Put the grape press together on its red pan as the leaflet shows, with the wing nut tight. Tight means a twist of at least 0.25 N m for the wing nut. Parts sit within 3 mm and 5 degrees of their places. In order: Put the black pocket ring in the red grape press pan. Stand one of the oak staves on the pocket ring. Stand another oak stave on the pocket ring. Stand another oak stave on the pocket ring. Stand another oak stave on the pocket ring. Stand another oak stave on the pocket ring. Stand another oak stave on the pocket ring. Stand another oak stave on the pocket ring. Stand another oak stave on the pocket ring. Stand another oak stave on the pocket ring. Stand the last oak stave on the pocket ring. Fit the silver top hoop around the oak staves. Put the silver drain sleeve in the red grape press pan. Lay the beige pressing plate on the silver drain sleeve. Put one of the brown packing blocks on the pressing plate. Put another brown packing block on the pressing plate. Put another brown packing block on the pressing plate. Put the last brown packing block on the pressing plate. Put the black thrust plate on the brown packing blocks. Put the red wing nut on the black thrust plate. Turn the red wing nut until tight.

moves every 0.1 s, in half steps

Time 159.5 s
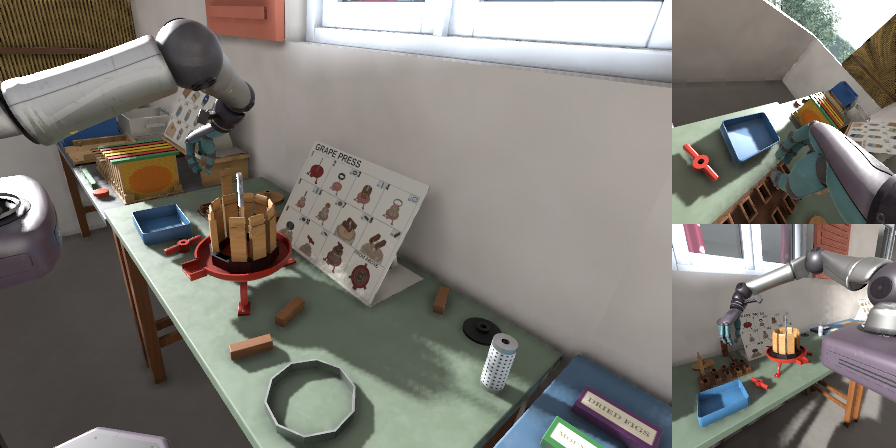C527 R412594509496600501409496542017t515531625i524563626m507562625r490540566l478539559e442515416

R510520664502552500500
R514522661502552500500
R516522651502548498500
R516522634500544498500
R513532601500532498500
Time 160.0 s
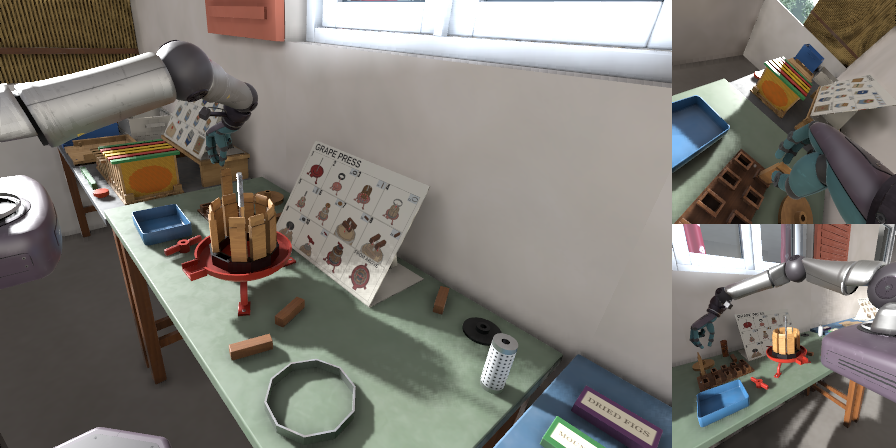C527 R414598541496600502429496570017t515531625i524563626m507562625r490540566l478539559e431524438

R508542565502522498500
R505536532
R504522511
hold
hold
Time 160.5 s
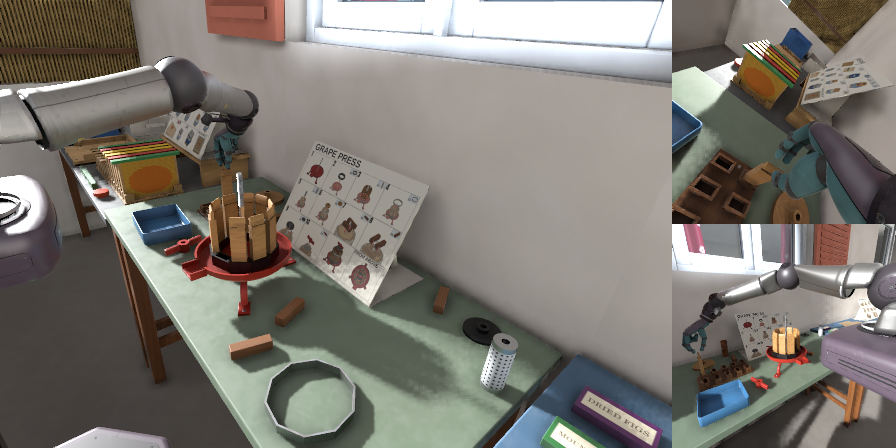C527 R415604549497600503436496576017t515531625i524563626m507562625r490540566l478539559e426531444

R500500498
hold
R500502500
R498508502500502500500
R497518503
R498528502
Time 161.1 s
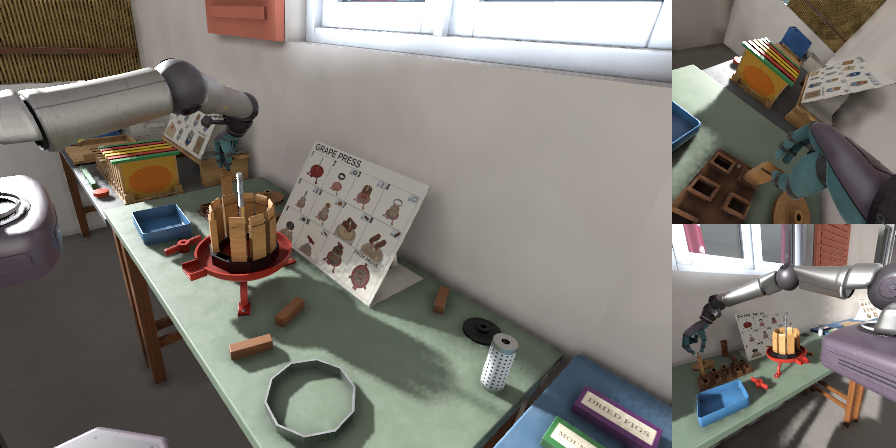C527 R415606550497600503436496577017t515531625i524563626m507562625r490540566l478539559e426532445

R498530500498502500500t500506500i500495500m500496500
hold
R498508498i500494500m500496500
Rt500505500i500494500m500495500
Rt500505500i500494500
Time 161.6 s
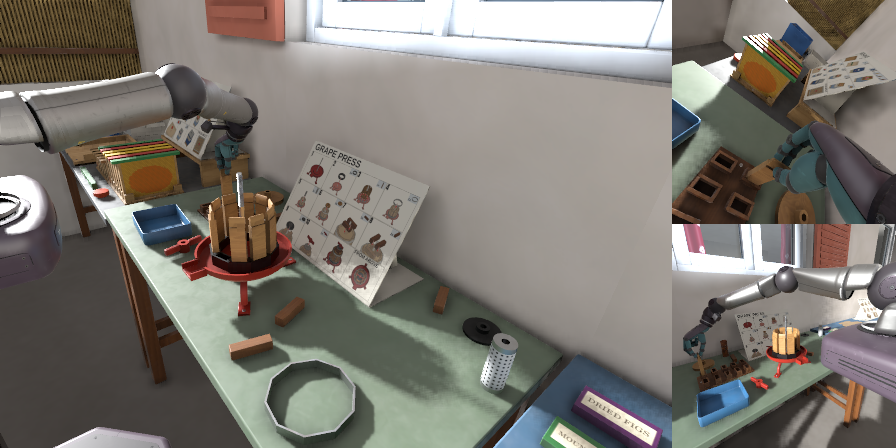C527 R415610550497600502437497577005t515537625i524556626m507557625r490540566l478539559e425534446

Rt500500499i500499499m500495500
Rt500506498i499497499m499499499
Rt501515494i498493497m499495497r500501498l501500498
Rt502524491i498489496m499493495r500500497
Rt503524490i498488495m499490495l501500497
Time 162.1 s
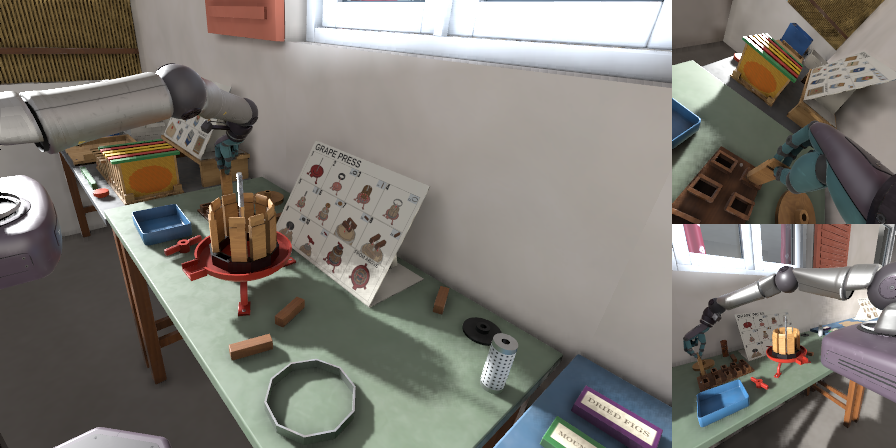C527 R415610550497600502437497577002t515539624i524555626m506556625r490540564l479539558e425534446

R500484498r500500497
R499456496r500500497l500500498
R498432483r500500497l500500498
R495426458r500500497l500500498
R492438423e549424427
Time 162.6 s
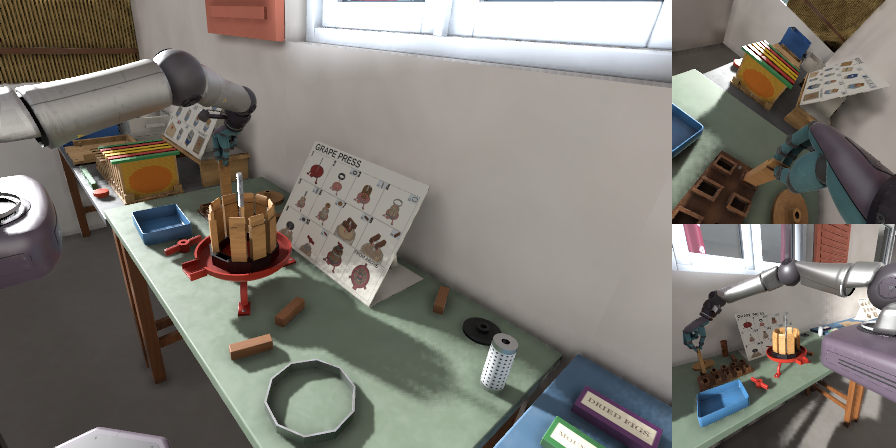C527 R415600547497600502437497577001t515539624i525555626m505556625r491540560l479540554e426527443

R489454383r500501497l500501498e561412397
R485466353e562406374
R480472336
R478474329t503522491r499501499l500501498
R478474327
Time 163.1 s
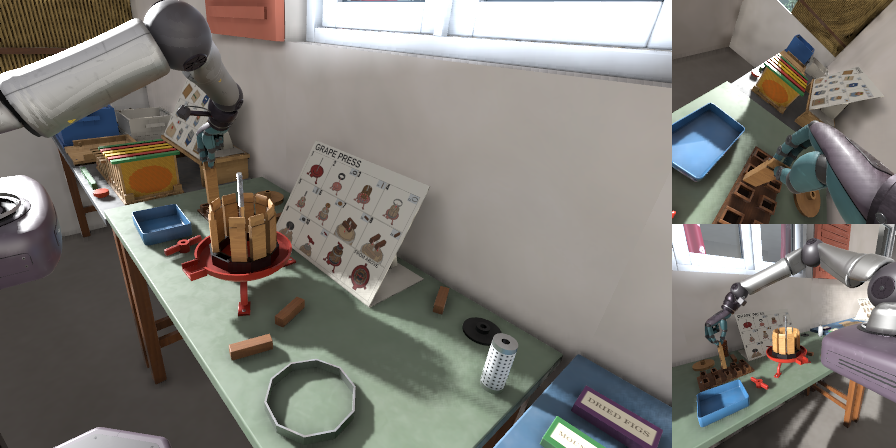C527 R412594518498600503437496578001t515539624i525555625m505556625r490541557l478541552e437509419

R478474327
R480474328r500501499
R478474327
R478474327
R482474328500502502500
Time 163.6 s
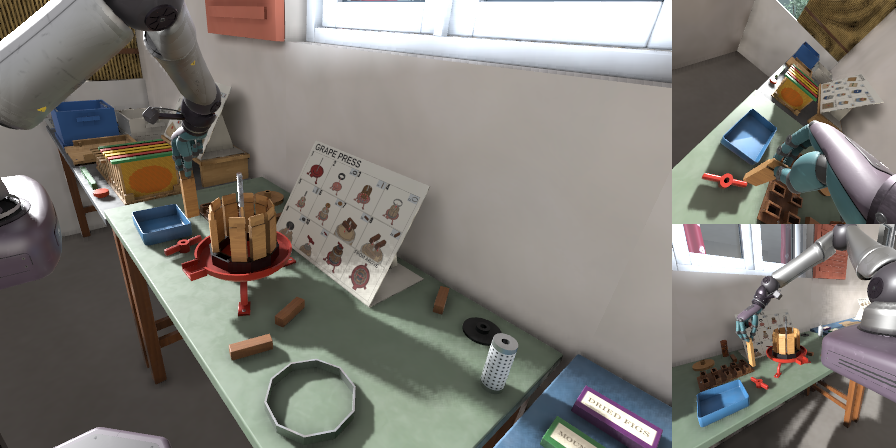C527 R408588483498600503437496578001t515539624i525555625m505556625r490542556l478541551e438494390

R488474330500506502500
R500474330499518504500
R520474334499534506500
R541476347500554508500i496488495r500501500
R563478370502570509500
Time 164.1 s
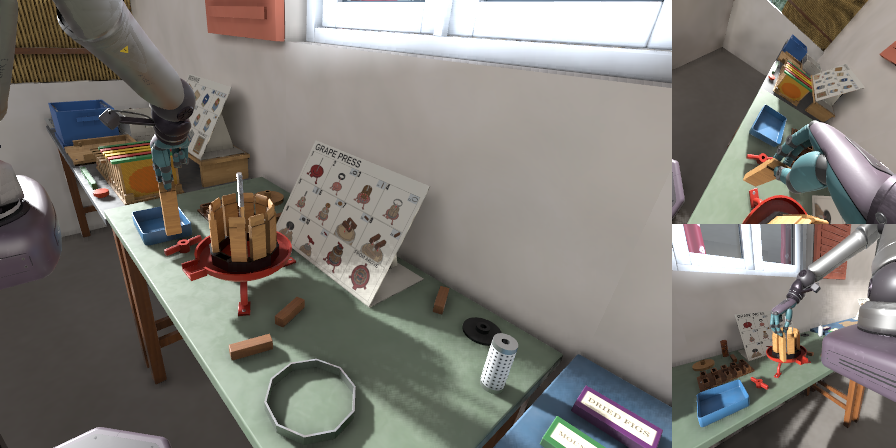C527 R410583450496600504455494589002t515539624i523555626m505556625r490543556l478541551e427485355

R578482396502582509500
R588486423504586509500
R593488440504588509500
R595490449507590508500
R592492454507588506500
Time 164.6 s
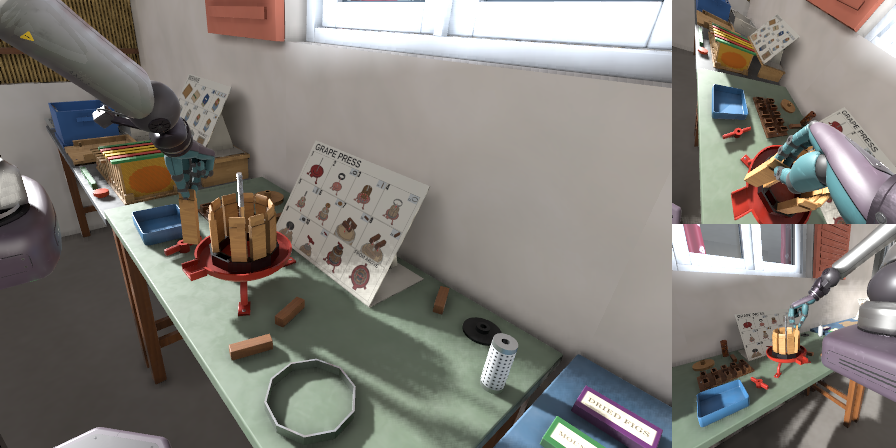C527 R428581436494599511515490598001t514539624i522555626m505556625r490543556l478541551e407479337

R587494457507584504500
R576504463507572504500
R555522473506554501500
R534530483504534501500
R516524491
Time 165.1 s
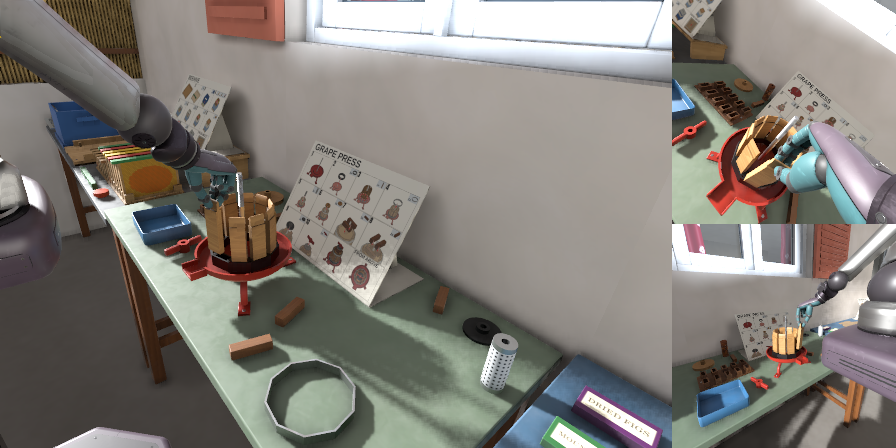C527 R441583430498598518553486583001t514539624i522555626m505556625r490543556l478541551e402476339

hold
R500504498
hold
hold
R504506509500502502500
R509510516
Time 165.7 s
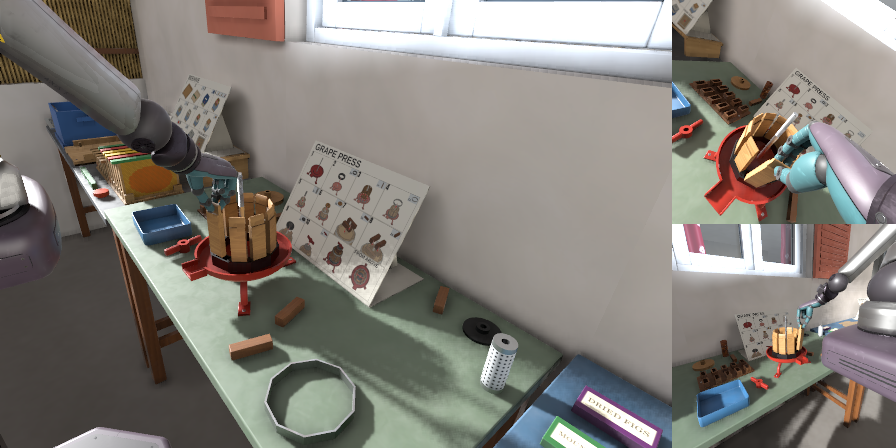C527 R441585430498598518555486583001t514539624i522555626m505556625r490543556l478541551e404476339

R510514519501502504500
R509514516
R506510510502502502500
hold
hold
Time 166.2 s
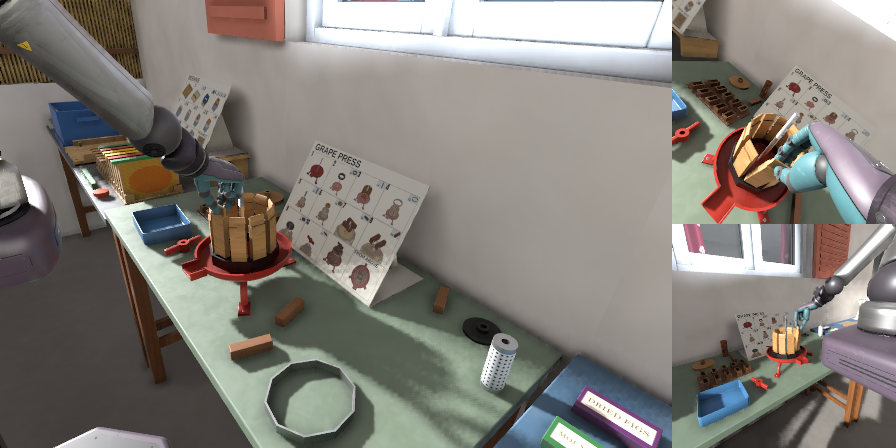C527 R443587433496598518556487582001t514539624i522555626m505556625r490543556l478541551e409477342

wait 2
R498502500
R498504498
hold
R500504498
hold
